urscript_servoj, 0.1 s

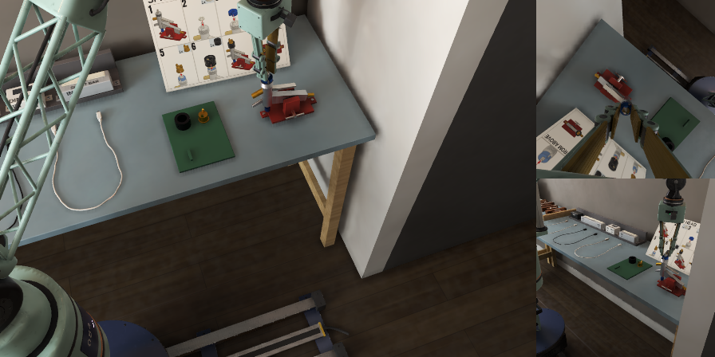R joints -34 44 82 0 54 92, 767 502 195, 0 0 -100, -84 -54 0, 26. Torso joints 156. Base. Camera 467 -473 1210, 16 52 -84, 95 -31 -1
servoj([-0.5978, 0.7652, 1.4299, -0.0010, 0.9418, 1.6025])
rq_move(217)
set_torso([0.156])
set_base([0.000, 0.000, 0.0000])

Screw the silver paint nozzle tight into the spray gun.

servoj([-0.5972, 0.7694, 1.4209, 0.0008, 0.9556, 1.2480])
